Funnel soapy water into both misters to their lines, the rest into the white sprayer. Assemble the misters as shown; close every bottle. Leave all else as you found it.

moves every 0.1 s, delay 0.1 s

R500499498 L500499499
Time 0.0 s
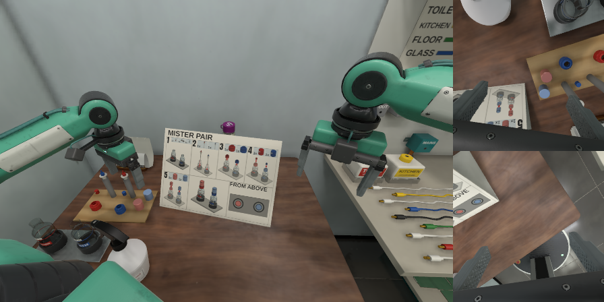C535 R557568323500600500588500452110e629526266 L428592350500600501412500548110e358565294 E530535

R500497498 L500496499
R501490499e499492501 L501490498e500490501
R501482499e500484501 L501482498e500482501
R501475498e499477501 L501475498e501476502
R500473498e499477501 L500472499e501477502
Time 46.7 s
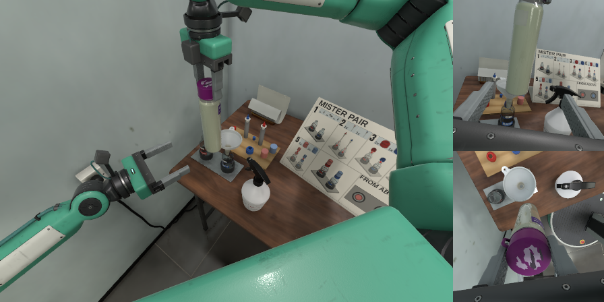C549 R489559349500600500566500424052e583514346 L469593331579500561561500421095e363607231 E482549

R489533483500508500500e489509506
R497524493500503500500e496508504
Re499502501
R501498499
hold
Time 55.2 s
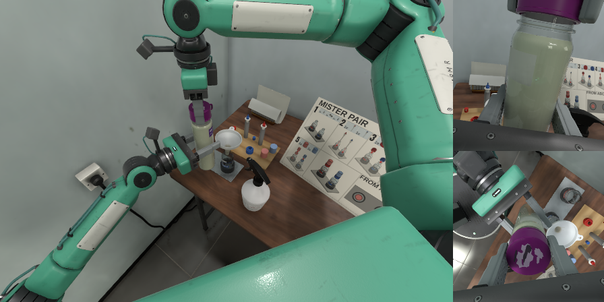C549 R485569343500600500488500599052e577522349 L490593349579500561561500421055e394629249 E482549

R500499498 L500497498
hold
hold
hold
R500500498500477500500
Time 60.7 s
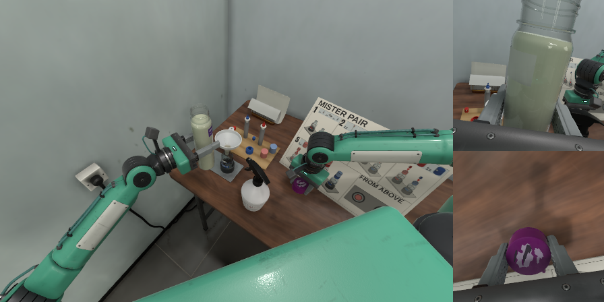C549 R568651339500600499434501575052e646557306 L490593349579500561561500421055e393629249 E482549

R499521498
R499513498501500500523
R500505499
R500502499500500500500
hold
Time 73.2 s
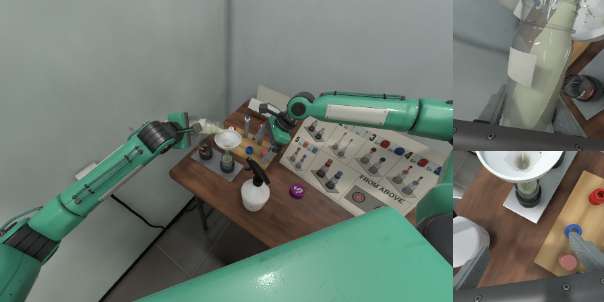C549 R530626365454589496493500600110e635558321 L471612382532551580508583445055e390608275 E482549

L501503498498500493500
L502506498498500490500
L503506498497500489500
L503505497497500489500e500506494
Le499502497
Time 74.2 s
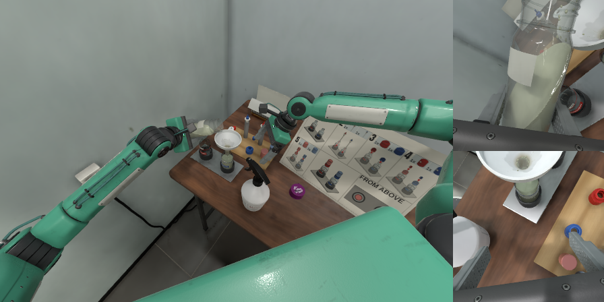C549 R530626365454589496493500600110e634558321 L473616381542547578524577441055e391613271 E482549

hold
hold
hold
hold
hold
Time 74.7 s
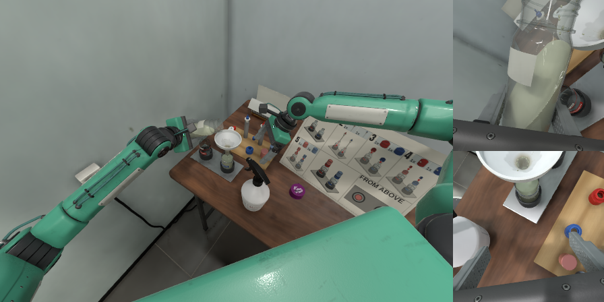C549 R530626365454589496493500600110e634558321 L473616381542547578524577441055e391613271 E482549

hold
hold
hold
hold
L499498499499500494500
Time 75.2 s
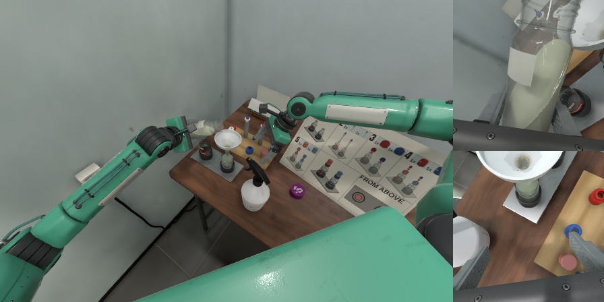C549 R530626365454589496493500600110e634558321 L473616381542547578524577441055e391613271 E482549

R499495499 L499498499497500488500
R495479499500499499500 L497497499496500485500
R489463499501497496500 L496493499496500485500e495501495
R476462500503492490500 L495492499497500485500e494499496
R465470500504487484500 L494492500497500486500
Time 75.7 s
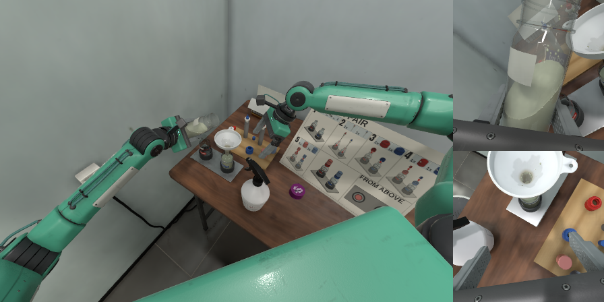C549 R528617365457590496490499599110e633556323 L472615382552541575540566437055e390614269 E482549

R457475501505484480500 L492492501496500485500
R455477501505483479500e433479547 L492490500496500485500
R455477500505483479500e429474542 L492488499496500486500
R458477500506485480500 L492485499497500486500
R474485499504491488500 L490484498497500485500
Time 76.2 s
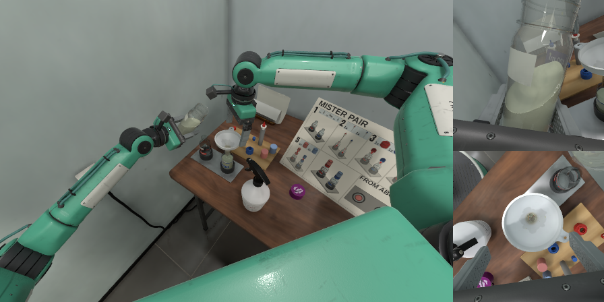C549 R506604366493600498461499592110e604546344 L469611382561531573556549433055e387614266 E482549

R490493499 L489484493497500486500
L487488481498500492500e485498484
R502500499500500500500 L484493470499500497500e479498475
L480497461e476499467
L478499458e475499464
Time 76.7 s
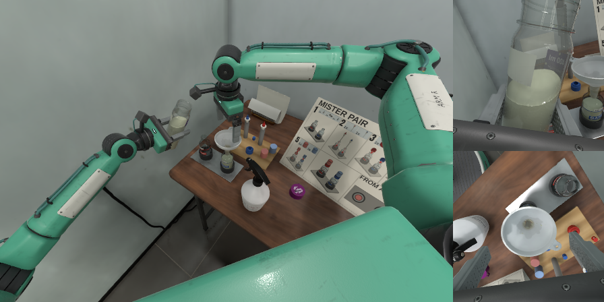C549 R501602366500600500456500590110e593542349 L461606374565523572563537432055e381614258 E482549

L478499456
L479499456
L480499456
L480500457
L479499457
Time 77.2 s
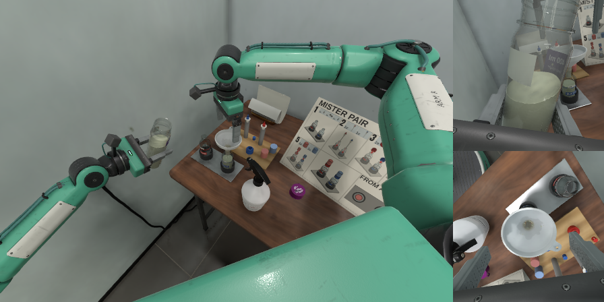C549 R502602366500600500456500590110e593542349 L450605351565523572563537432055e368612236 E482549

L480499459e477479460
L488499474e485484475
L496499489e494493492
Le500499501
hold
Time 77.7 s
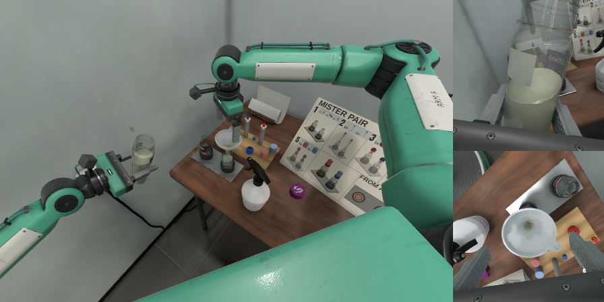C549 R502602366500600500456500590110e593542349 L444605338566522572563537431055e360605220 E482549

hold
hold
R501499498
R502499499 L502499499
R502499499
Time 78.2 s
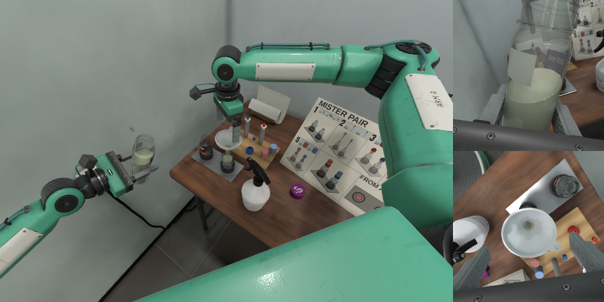C549 R502602366500600500456500590110e593542349 L444606338566523572563537431055e360605220 E482549

hold
hold
hold
R501510499498501502500
R503521500497501503500
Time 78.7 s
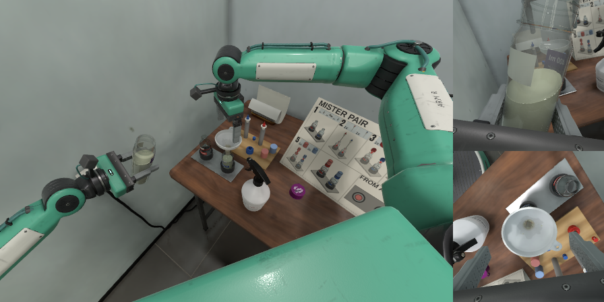C549 R502602366500600500456500590110e593542349 L444606338566523572563537431055e360606220 E482549

R503526500498501503500
R502525499
R501521498
R500516498500500500500
R500509499
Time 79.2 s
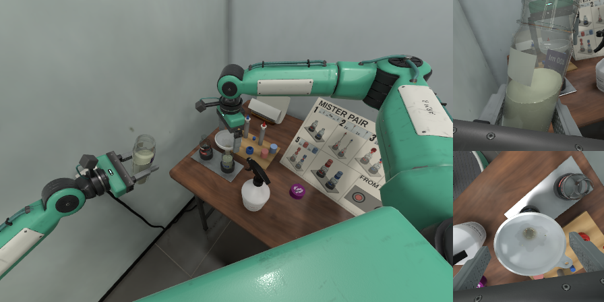C549 R502615366497600497457501590110e595549349 L444606338566523572563537431055e360606220 E482549

R500504499
hold
hold
R501499499500500500497
hold
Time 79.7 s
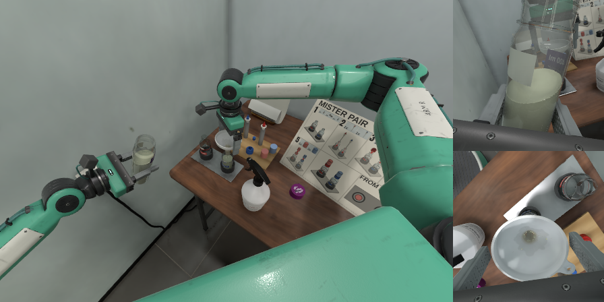C549 R502617366497600497457501590110e595551349 L444606338566523572563537431055e360606220 E482549

R501499499500500500497
hold
R500499499500500500497
hold
R500499499500500500497
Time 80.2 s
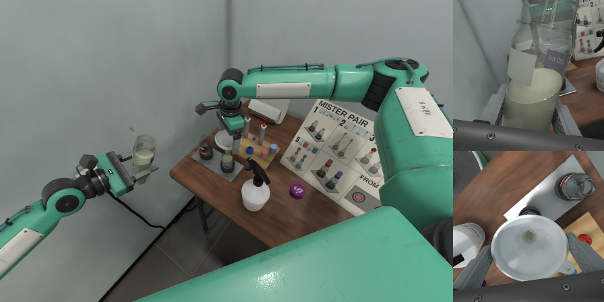C549 R502617366497600497457502590101e595551349 L444606338566523572563537431055e360606220 E482549

hold
R501499499500500500497
hold
R501499499500500500497
hold
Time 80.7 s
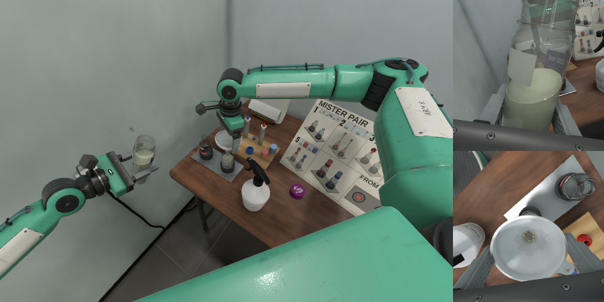C549 R502617366497600496457502590093e594551349 L444606338566523572563537431055e360606220 E482549

R500499499500500500497
hold
R501498499
R501494499500497500497
R501488499500495500500
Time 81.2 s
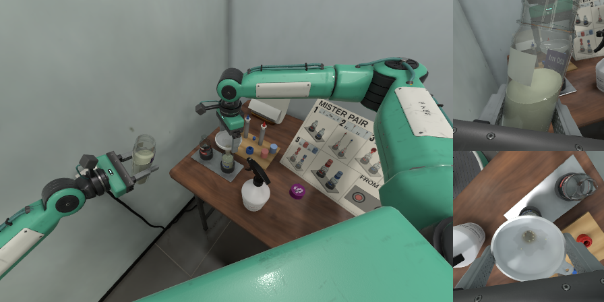C549 R502617366497600496457502590091e594551349 L444606338566523572563537431055e360606220 E482549

R500482499
R500478499501501500500e499488500
R497476499501504500500e496486501
R493477498
R480483496500497500500
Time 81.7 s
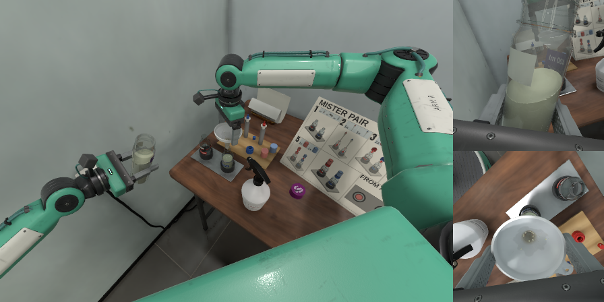C549 R501606366497600497456501590091e594546349 L444605338566523572563537431055e360606220 E482549

R469491494501490499500
R460495493502487498500
R460496493503488498500
R473497494502492499500
Re488497502
